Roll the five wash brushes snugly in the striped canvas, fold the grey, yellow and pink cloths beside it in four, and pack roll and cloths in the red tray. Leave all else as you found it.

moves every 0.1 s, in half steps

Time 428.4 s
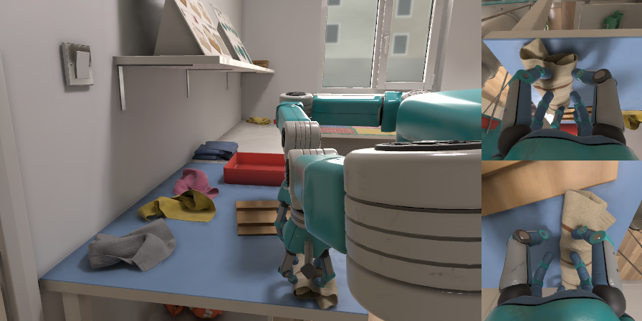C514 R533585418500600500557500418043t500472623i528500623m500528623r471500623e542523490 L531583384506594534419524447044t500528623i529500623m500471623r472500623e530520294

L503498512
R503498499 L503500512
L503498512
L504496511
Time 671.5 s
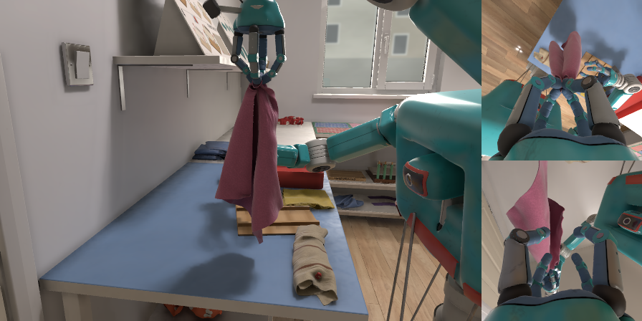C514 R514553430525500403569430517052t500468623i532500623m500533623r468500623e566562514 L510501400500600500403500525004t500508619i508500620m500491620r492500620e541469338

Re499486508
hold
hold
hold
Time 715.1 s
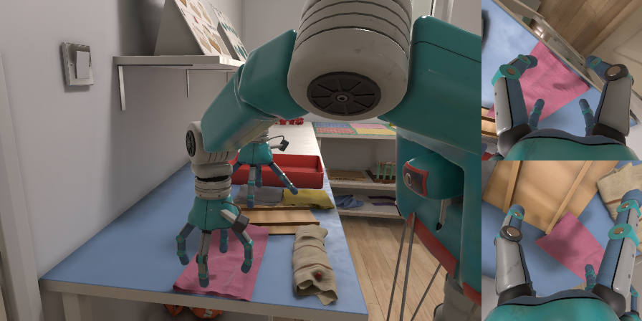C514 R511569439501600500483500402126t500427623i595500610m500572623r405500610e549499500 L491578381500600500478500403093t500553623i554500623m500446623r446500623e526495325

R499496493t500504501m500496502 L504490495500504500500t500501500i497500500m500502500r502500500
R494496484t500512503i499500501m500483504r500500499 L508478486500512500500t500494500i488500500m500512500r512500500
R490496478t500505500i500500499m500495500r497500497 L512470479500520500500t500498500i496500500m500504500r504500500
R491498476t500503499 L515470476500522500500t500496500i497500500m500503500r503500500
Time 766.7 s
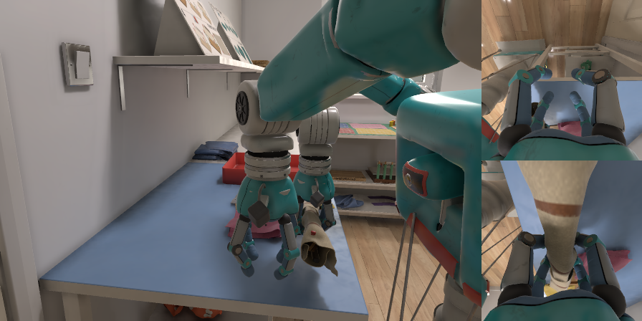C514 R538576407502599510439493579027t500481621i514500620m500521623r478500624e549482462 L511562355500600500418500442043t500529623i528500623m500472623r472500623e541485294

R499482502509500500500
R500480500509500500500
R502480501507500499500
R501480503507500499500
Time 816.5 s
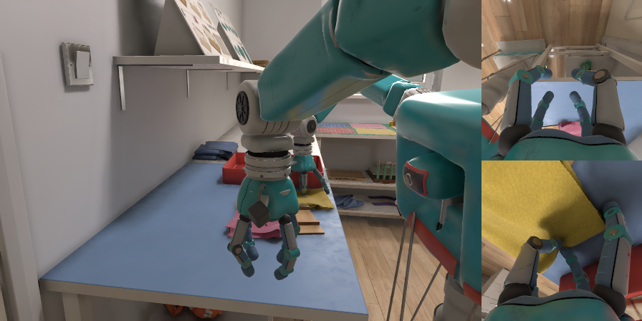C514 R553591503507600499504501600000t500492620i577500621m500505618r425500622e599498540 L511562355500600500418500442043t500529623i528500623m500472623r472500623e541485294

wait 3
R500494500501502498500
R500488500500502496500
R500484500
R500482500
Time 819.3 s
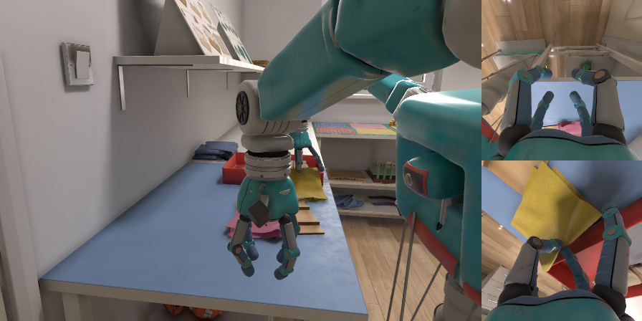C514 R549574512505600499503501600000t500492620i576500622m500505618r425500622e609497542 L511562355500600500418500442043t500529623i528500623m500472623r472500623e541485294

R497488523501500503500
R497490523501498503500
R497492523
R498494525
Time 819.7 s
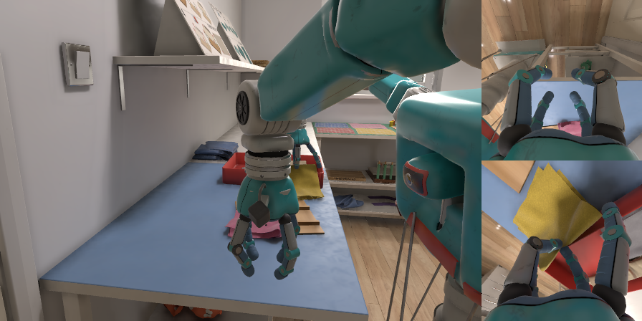C514 R548572517504600500502500600000t500492620i576500622m500505618r425500622e611497542 L511562355500600500418500442043t500529623i528500623m500472623r472500623e541485294

R498494525501500503500
R498496523
R498498525501502503500
R498500525
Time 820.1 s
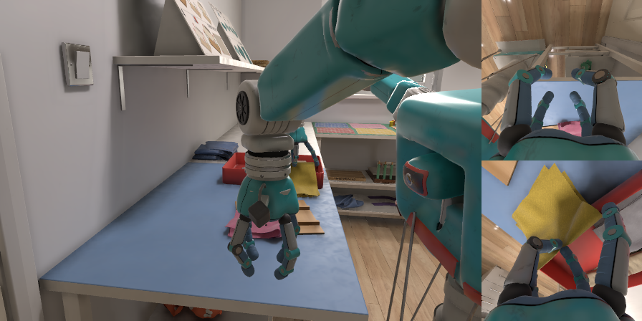C514 R547572523502600500502500600000t500492620i576500622m500505618r425500622e613498542 L511562355500600500418500442043t500529623i528500623m500472623r472500623e541485294

R498500523499502502500
R498500523499504502500
R500500524501504503500
R500502524501504503500
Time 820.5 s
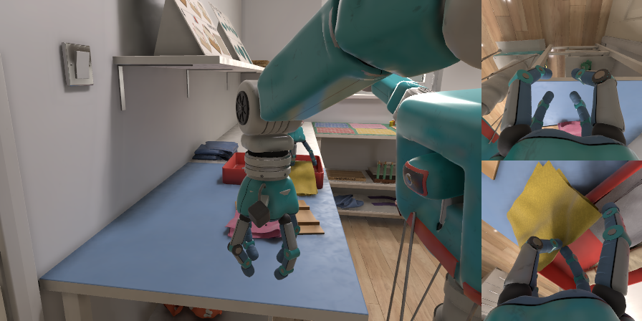C514 R546572528501600500505500600000t500492620i576500622m500505618r425500622e615499543 L511562355500600500418500442043t500529623i528500623m500472623r472500623e541485294

R501504522501504503500
R502502514
hold
hold
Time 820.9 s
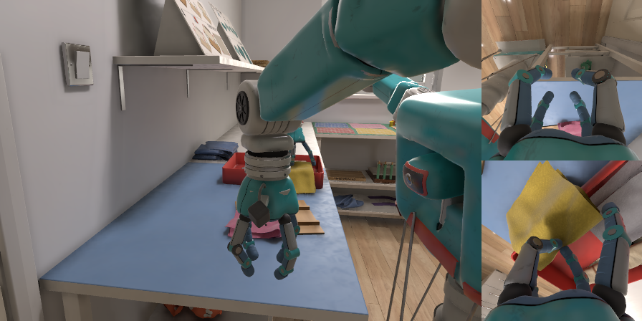C514 R546573531500600500506500600000t500492620i576500622m500505618r425500622e616499543 L511562355500600500418500442043t500529623i528500623m500472623r472500623e541485294

hold
R500498500
R500500504500502500500
R499502513
R500504520500504500500
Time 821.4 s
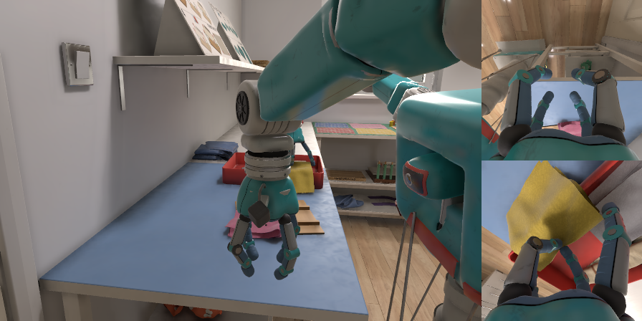C514 R546574533500600500507500600000t500492620i576500622m500505618r425500622e615499543 L511562355500600500418500442043t500529623i528500623m500472623r472500623e541485294

R501506522500504500500
R503508523500504500500
R503510523500504500500
R503510523500504500500
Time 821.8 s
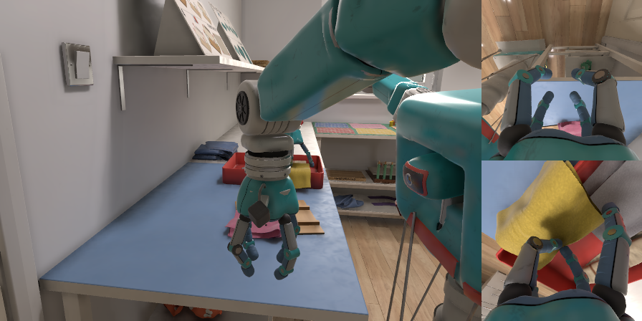C514 R546576538500600500511500599000t500492620i576500622m500505618r425500622e616500543 L511562355500600500418500442043t500529623i528500623m500472623r472500623e541485294

R504508521500504500500
R505508522500504500500
R505510522500504500500
R505510522500504500500
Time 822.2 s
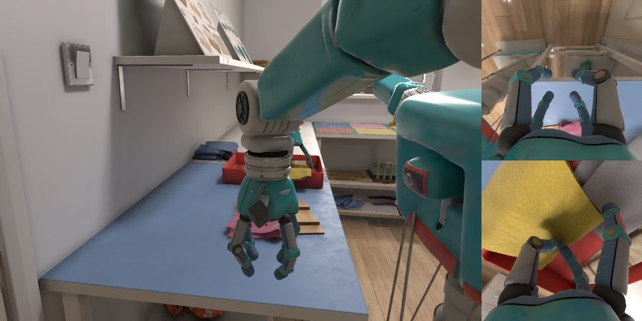C514 R547579542500600500514500599000t500492620i576500622m500505618r425500622e616500543 L511562355500600500418500442043t500529623i528500623m500472623r472500623e541485294

R504508519500504500500
R504508521500504500500
R505508522500504500500
R505508522
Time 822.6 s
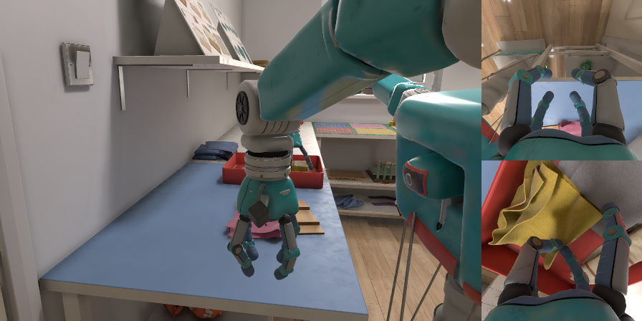C514 R548581547500600500516500599000t500492620i576500622m500505618r425500622e615501543 L511562355500600500418500442043t500529623i528500623m500472623r472500623e541485294

R505506522500502500500
R505506522
R505506522
R505506524
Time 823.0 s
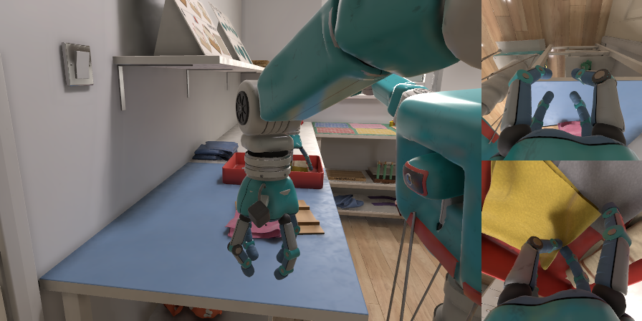C514 R549583552500600500517500599000t500492620i576500622m500505618r425500622e615501543 L511562355500600500418500442043t500529623i528500623m500472623r472500623e541485294

R505506524
R505506522
R505506522
R505506522
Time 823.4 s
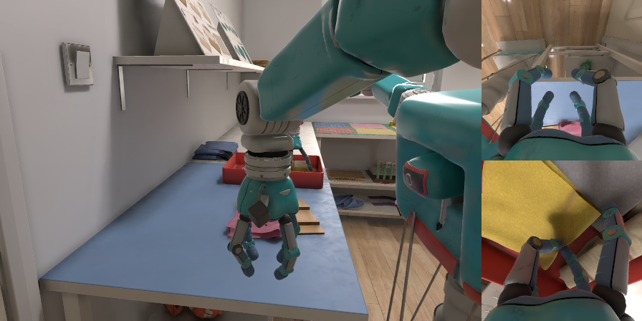C514 R549585557500600500517500599000t500492620i576500622m500505618r425500622e615502543 L511562355500600500418500442043t500529623i528500623m500472623r472500623e541485294

R505506522
R504504519
hold
hold
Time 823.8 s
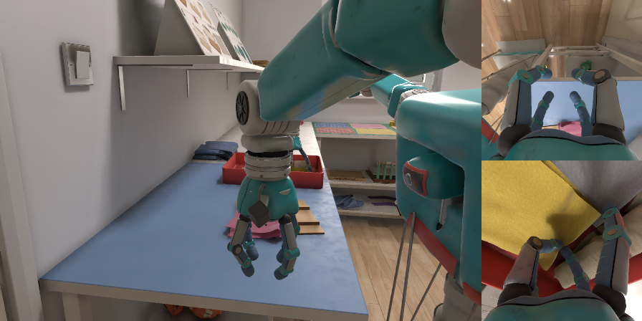C514 R550586560500600500517500599000t500492620i576500622m500505618r425500622e614502544 L511562355500600500418500442043t500529623i528500623m500472623r472500623e541485294

hold
hold
R502502501
R501504503501500503500m500480485
R499504502t500510494i505500498m500486491r494500497
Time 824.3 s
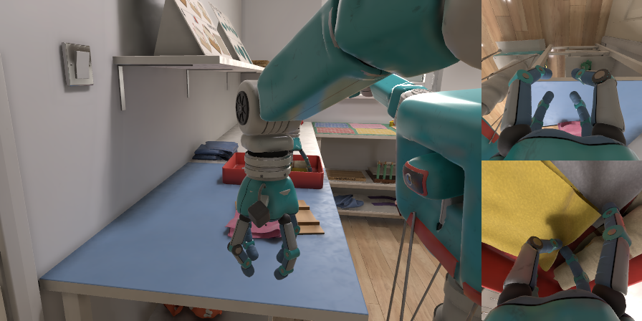C514 R550587560499600500517500599000t500492620i576500622m500505618r425500622e614502544 L511562355500600500418500442043t500529623i528500623m500472623r472500623e541485294

Rt500499500i513500493m500501500r486500492
Rt500492503i514500492m500511504r485500491
R499496497t500490503i512500492m500514505
R497496497t500489503i508500494m500514505r490500492
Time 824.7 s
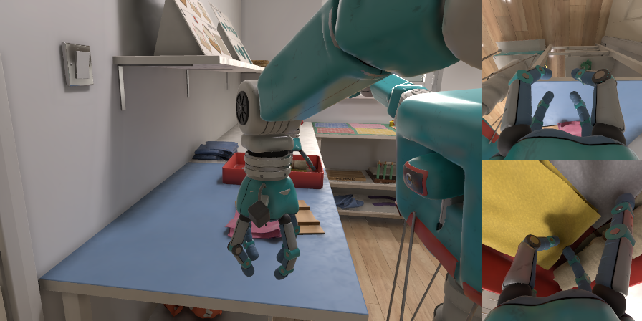C514 R549587560499600500517500599017t500484623i590500614m500514622r410500614e614502544 L511562355500600500418500442043t500529623i528500623m500472623r472500623e541485294

Rt500494501i506500495m500508502r492500494
Rt500498500i505500495
R501498498m500501500
hold
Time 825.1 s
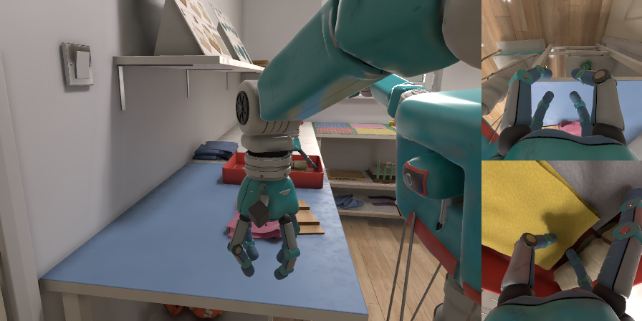C514 R549587560499600500517500599026t500481623i595500609m500520623r403500608e613502544 L511562355500600500418500442043t500529623i528500623m500472623r472500623e541485294

R501496498
R502488501i501500500
R502478501
R502474501
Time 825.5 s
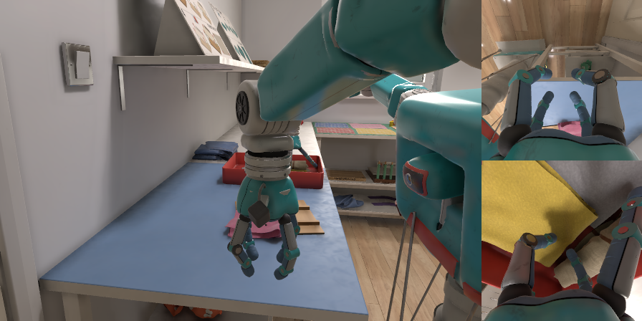C514 R549585560499600500517500599026t500481623i597500608m500520623r403500608e614502544 L511562355500600500418500442043t500529623i528500623m500472623r472500623e541485294

R503474499
R503474499
R502476501
R500484500
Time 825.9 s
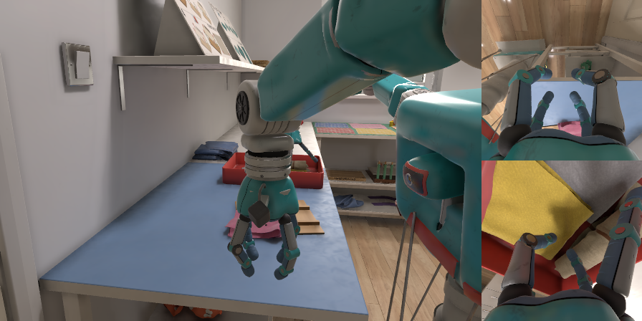C514 R549580560499600500517500599026t500481623i596500609m500520623r403500608e616501543 L511562355500600500418500442043t500529623i528500623m500472623r472500623e541485294

hold
hold
hold
R496470485
R490444469500502500500
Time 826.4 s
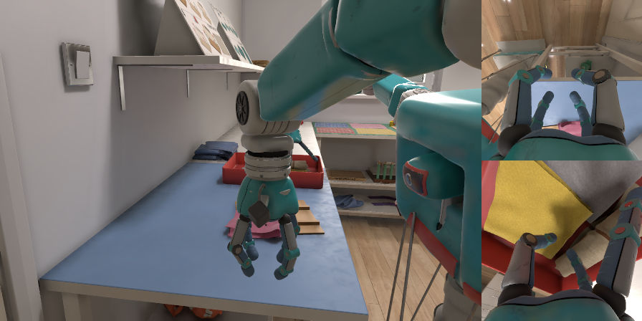C514 R548578559499600500517500599026t500481623i596500609m500520623r403500608e617501543 L511562355500600500418500442043t500529623i528500623m500472623r472500623e541485294

R484442451
R481456439
R478468431
R476474430498502499500t500499500
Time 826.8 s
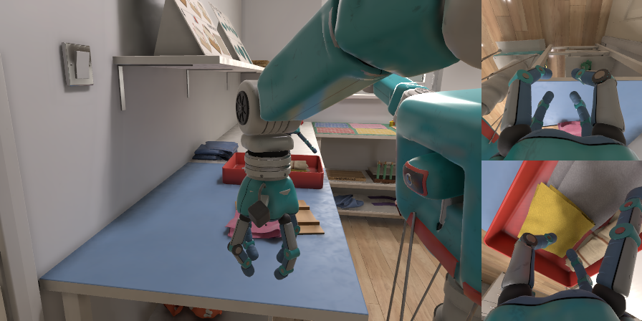C514 R544568546499600500518500598026t500481623i596500609m500520623r403500608e616500543 L511562355500600500418500442043t500529623i528500623m500472623r472500623e541485294

R477480429
R475484428500502500500e470486493
R476486426
R476488426m500501500
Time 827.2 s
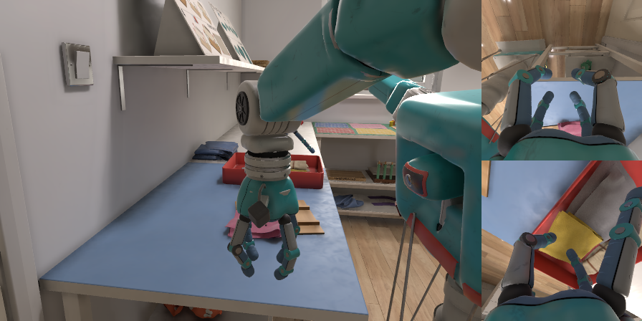C514 R539565531499600500519500598027t500480623i596500609m500520623r403500608e610497542 L511563355500600500418500442043t500529623i528500623m500472623r472500623e541486294

R476492426498502499500
R475494428
R476494426
R478498427
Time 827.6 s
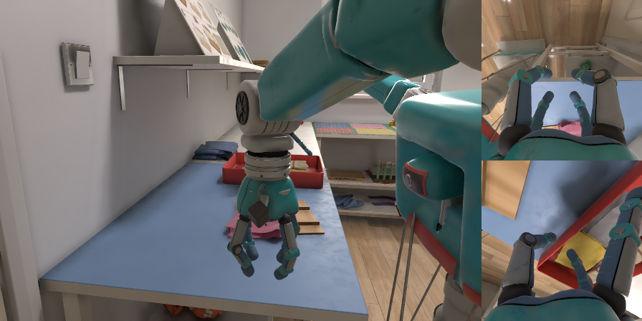C514 R534564515500600500520500598027t500480623i596500609m500520623r403500608e601495539 L511562355500600500418500442043t500529623i528500623m500472623r472500623e541485294

R477500424500502500500
R476500426e445480476
R476500426e444482473
R479502425t500499500e444490473
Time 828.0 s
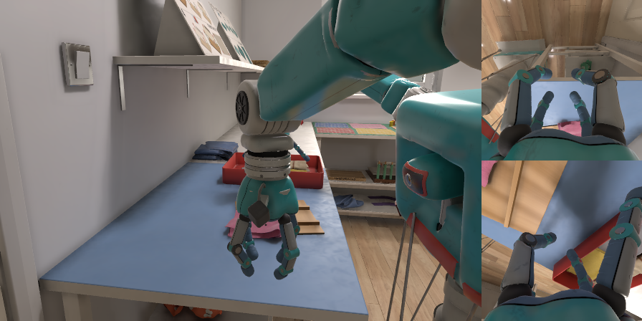C514 R528564499500600500521500598028t500480623i596500609m500521623r403500608e589491534 L511562355500600500418500442043t500529623i528500623m500472623r472500623e541485294

R479506425498502499500e443492470
R478508427
R478510427
R477512429m500501500
